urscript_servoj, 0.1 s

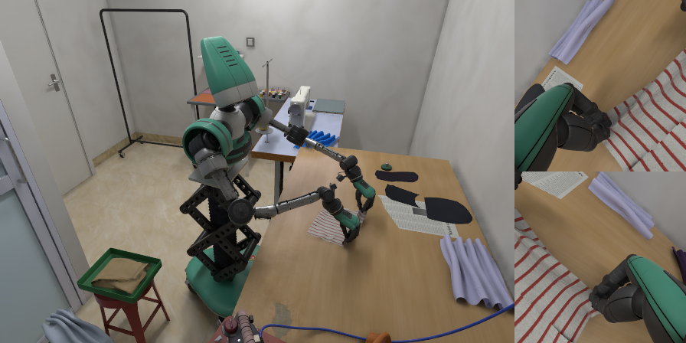R joints 46 27 -44 85 24 -68 37, 617 -149 847, 2 1 -100, 100 1 2, 0, tips 14 43 124, 22 47 125, 5 50 126, -13 47 122, -28 49 109. L joints 64 19 -62 63 46 -53 18, 659 56 847, 1 -1 -100, -92 38 -1, 0, tips 15 -40 125, 23 -51 126, 5 -50 127, -13 -47 122, -28 -49 110. Torso joints 275. Base. Camera 616 -1192 1731, -30 81 -51, 94 34 -1
servoj([0.8084, 0.4792, -0.7644, 1.4759, 0.4185, -1.1875, 0.6461]) # right
rq_move(255) # right
set_thumb([0.014, 0.043, 0.124]) # right
set_index([0.022, 0.047, 0.125]) # right
set_middle([0.005, 0.050, 0.126]) # right
set_ring([-0.013, 0.047, 0.122]) # right
set_little([-0.028, 0.049, 0.109]) # right
servoj([1.1188, 0.3232, -1.0876, 1.0937, 0.7978, -0.9321, 0.3131]) # left
rq_move(255) # left
set_thumb([0.015, -0.040, 0.125]) # left
set_index([0.023, -0.051, 0.126]) # left
set_middle([0.005, -0.050, 0.127]) # left
set_ring([-0.013, -0.047, 0.122]) # left
set_little([-0.028, -0.049, 0.110]) # left
set_torso([0.275])
set_base([0.000, 0.000, 0.0000])

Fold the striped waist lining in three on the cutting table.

servoj([0.7541, 0.5252, -0.7588, 1.5976, 0.3594, -1.1829, 0.7037]) # right
set_thumb([0.018, 0.070, 0.110]) # right
set_index([0.019, 0.032, 0.117]) # right
set_middle([0.005, 0.040, 0.121]) # right
set_little([-0.028, 0.050, 0.109]) # right
servoj([1.0667, 0.4075, -1.0783, 1.2538, 0.7337, -0.9058, 0.3948]) # left
set_thumb([0.019, -0.070, 0.111]) # left
set_index([0.019, -0.032, 0.117]) # left
set_middle([0.005, -0.040, 0.121]) # left
set_little([-0.028, -0.050, 0.110]) # left
